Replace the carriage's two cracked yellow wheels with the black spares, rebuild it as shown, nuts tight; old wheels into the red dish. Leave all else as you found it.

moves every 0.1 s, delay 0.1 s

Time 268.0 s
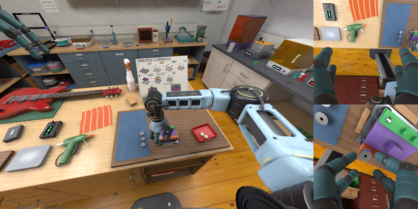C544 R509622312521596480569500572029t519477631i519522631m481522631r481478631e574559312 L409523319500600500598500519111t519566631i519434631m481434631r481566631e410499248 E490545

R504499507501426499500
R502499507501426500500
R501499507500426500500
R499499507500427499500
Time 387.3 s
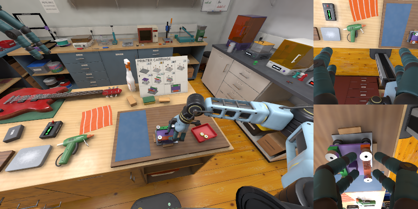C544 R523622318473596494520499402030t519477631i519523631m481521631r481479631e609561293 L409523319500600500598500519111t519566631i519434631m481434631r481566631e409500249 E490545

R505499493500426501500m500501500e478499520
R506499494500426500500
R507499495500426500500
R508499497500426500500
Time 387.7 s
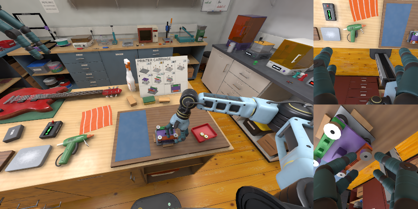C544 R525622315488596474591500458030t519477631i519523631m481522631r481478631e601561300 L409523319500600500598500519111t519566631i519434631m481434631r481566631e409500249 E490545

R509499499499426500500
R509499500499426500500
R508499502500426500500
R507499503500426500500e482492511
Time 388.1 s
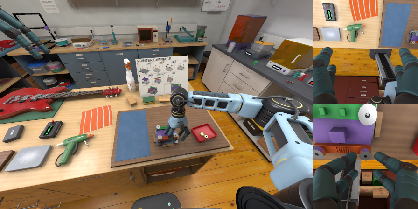C544 R529622315512596473592500540030t519477631i519523631m481522631r481478631e593561305 L409523319500600500598500519111t519566631i519434631m481434631r481566631e410500248 E490545

R505500505500427500500
R504500506500427500500
R503500507500426500500
R502499507500426500500
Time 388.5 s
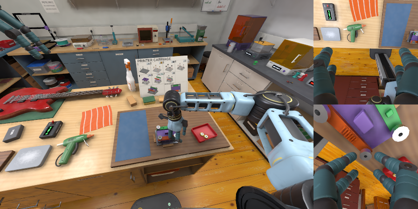C544 R530622317526596488542500591030t519477631i519523631m481522631r481478631e590559307 L409523319500600500598500519111t519566631i519434631m481434631r481566631e410500248 E490545

R500499507500426499500
R498499507500427499500
R497501506500427500500
R496503505500430500500
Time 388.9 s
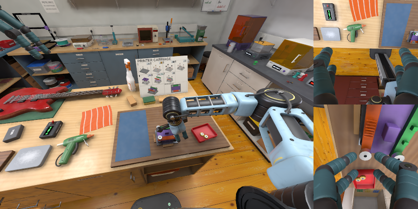C544 R530622321525596514451500587030t519477631i519523631m481522631r481478631e592556306 L409523319500600500598500519111t519566631i519434631m481434631r481566631e410500249 E490545

R497502503500449500500
hold
hold
L500500499
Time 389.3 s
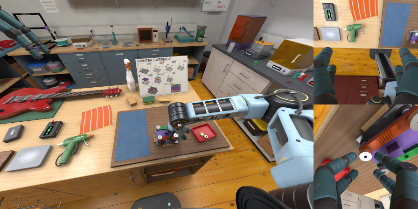C544 R529623322515596525413500549030t519477631i519523631m481522631r481478631e596555304 L409523319500600500598500519111t519566631i519434631m481434631r481566631e409500249 E490545

hold
hold
R500500499501498500500t500510500i500490500m500491500r500509500
R499500499501496500500t500503499i500495499m500495499r500505499
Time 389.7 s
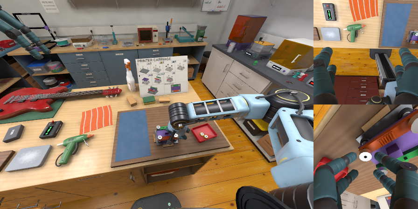C544 R529623322514596525412500548025t519479631i519521631m481521631r481479631e596555304 L409523319500600500598500519111t519566631i519434631m481434631r481566631e410500249 E490545

Rt500503500i500497500m500497500r500503500
Ri500495500m500496500r500503500
Rt500499501i500496501m500497501r500503501
R501500499500503500500i500496500m500497501r500503501
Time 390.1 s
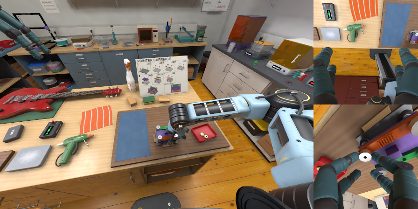C544 R528623322513595526411500545019t519481631i519516631m481515631r481484631e596555304 L409523319500600500598500519111t519566631i519434631m481434631r481566631e409500249 E490545

R503500497500523500500t500504499i500496498m500497499r500503499e492500505
R505501495500546500500t500509497i500488495m500490496r500510496
R505500493500563500500t500514495i500480491m500483492r500517492
R504500492500571500500t500513495i500479490m500484492r500515492
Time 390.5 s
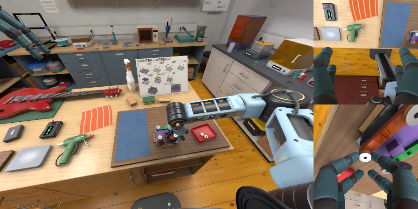C544 R530623321521596521428500570016t518483631i519515631m481509629r481491629e594556305 L409523319500600500598500519111t519566631i519434631m481434631r481566631e410500249 E490545

R503500491500574500500t500514495i500478490r500511494
R501500490501575500500r500510495
R500499490501575500500
R498499491500574500500e500506499
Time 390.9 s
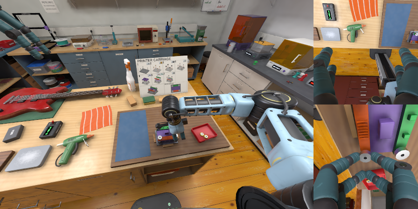C544 R531623318529596496514500599015t518484631i519515631m481506627r481494627e589560307 L409523319500600500598500519111t519566631i519434631m481434631r481566631e409500248 E490545

R496500492500574500500
R494500493500575500500
R493500494500575500500
R492500495500575500500
